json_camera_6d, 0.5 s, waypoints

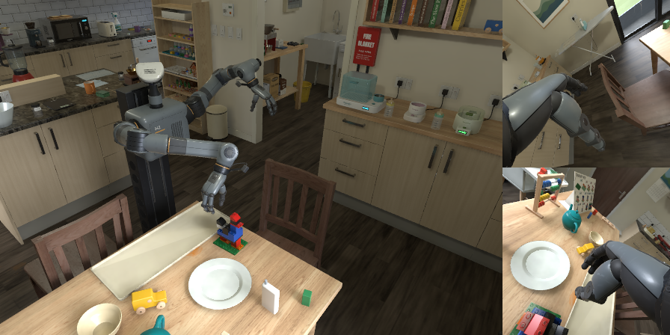R -140 153 1342, 1 86 52, -62 41 -67, 39, tips 17 19 123, 26 74 125, 6 74 125, -13 40 67. L 58 -294 1773, 1 86 52, -91 -21 36, 96, tips 17 13 122, 29 -106 123, 6 -107 125, -18 -107 121. Base. Camera 1106, 0 -85 -52
{"right": {"position": [-0.140, 0.153, 1.342], "rotation": [0.783, 0.316, -0.536, -0.622, 0.408, -0.668], "gripper": 0.039, "thumb": [0.017, 0.019, 0.123], "index": [0.026, 0.074, 0.125], "middle": [0.006, 0.074, 0.125], "ring": [-0.013, 0.040, 0.067]}, "left": {"position": [0.058, -0.294, 1.773], "rotation": [-0.421, 0.472, -0.774, -0.907, -0.213, 0.363], "gripper": 0.096, "thumb": [0.017, 0.013, 0.122], "index": [0.029, -0.106, 0.123], "middle": [0.006, -0.107, 0.125], "ring": [-0.018, -0.107, 0.121]}, "base": [0.000, 0.000, 0.000]}

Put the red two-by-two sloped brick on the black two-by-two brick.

{"right": {"position": [-0.155, 0.154, 1.329], "rotation": [0.783, 0.319, -0.535, -0.622, 0.406, -0.669], "gripper": 0.039, "thumb": [0.017, 0.019, 0.123], "index": [0.026, 0.074, 0.125], "middle": [0.006, 0.074, 0.125], "ring": [-0.013, 0.040, 0.067]}, "left": {"position": [0.058, -0.294, 1.774], "rotation": [-0.421, 0.472, -0.775, -0.907, -0.219, 0.359], "gripper": 0.096, "thumb": [0.017, 0.013, 0.122], "index": [0.029, -0.106, 0.123], "middle": [0.006, -0.107, 0.125], "ring": [-0.018, -0.107, 0.121]}, "base": [0.000, 0.000, 0.001]}
